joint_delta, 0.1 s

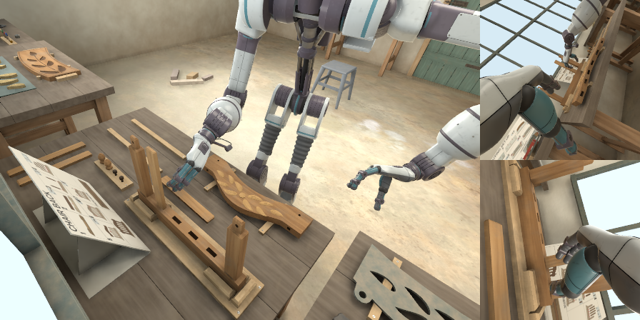R joints 10 13 -17 121 -24 -46 -12, 626 -178 834, 58 -46 -67, 79 52 32, 54, tips 21 21 153, 34 95 155, 9 96 155. L joints 48 94 -109 115 53 58 -41, 299 411 807, 73 -24 -64, -26 78 -58, 119, tips 21 14 152, 33 -129 154, 9 -130 154. Torso joints 509. Base. Camera 1083 277 1465, -69 -33 -65, -49 87 7

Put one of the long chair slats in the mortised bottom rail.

R524495495500513419571501t500499500 L500500500499500501500500t500500500i499500500m499500500 B500500500
